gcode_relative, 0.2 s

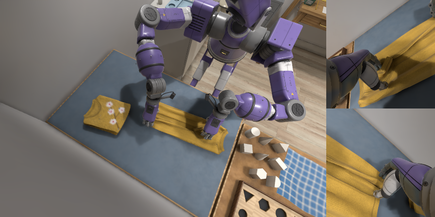R 618 -173 30, -16 -2 -99, 98 13 -17, 47, tips 15 15 125, 21 78 125, 4 77 125, -12 78 122. L 531 94 33, -16 -2 -99, -98 -12 16, 47, tips 15 -16 124, 21 -78 125, 4 -78 125, -13 -78 121. Base. Camera 844 -18 785, -37 -17 -92, -49 87 3

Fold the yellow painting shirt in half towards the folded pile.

T1 G91 G1 X-8.2 Y-1.2 Z1.2 A0.1 B2.0 C0.0 S47.0
T2 G91 G1 X-12.2 Y-1.0 Z0.1 A0.0 B1.5 C0.0 S47.0
